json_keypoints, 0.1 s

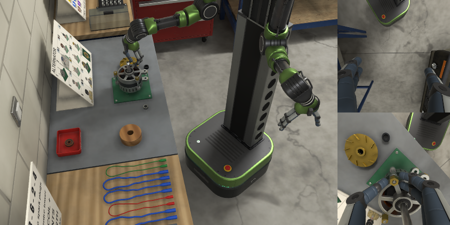R 406 -383 136, -2 6 -100, -29 95 6, 23, tips 0 -21 146, 12 19 147, -12 19 146. L 198 481 256, 0 0 -100, -81 59 0, 126, tips 0 75 145, 12 -74 147, -12 -74 147. Base. Camera 1175 893 1439, -40 -52 -76, -77 63 -3
{"right": {"points": [409.0, -389.5, 256.1, 412.4, -403.3, 135.0, 399.9, -362.4, 137.6], "thumb": [0.0, -20.7, 145.7], "index": [11.5, 19.3, 146.6], "middle": [-11.5, 19.1, 146.3]}, "left": {"points": [198.4, 480.9, 375.7, 139.4, 523.8, 255.6, 257.5, 437.8, 255.8], "thumb": [0.0, 75.2, 145.4], "index": [11.5, -74.1, 146.5], "middle": [-11.5, -74.1, 146.5]}, "base": [0.0, 0.0, 0.000]}

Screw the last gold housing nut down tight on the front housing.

{"right": {"points": [411.6, -386.8, 256.6, 423.3, -396.8, 135.7, 390.4, -369.3, 137.9], "thumb": [0.0, -21.2, 145.7], "index": [11.5, 19.5, 146.6], "middle": [-11.5, 19.3, 146.3]}, "left": {"points": [198.1, 480.7, 375.9, 139.2, 523.5, 255.8, 257.2, 437.5, 256.0]}, "base": [0.1, -0.1, 0.000]}
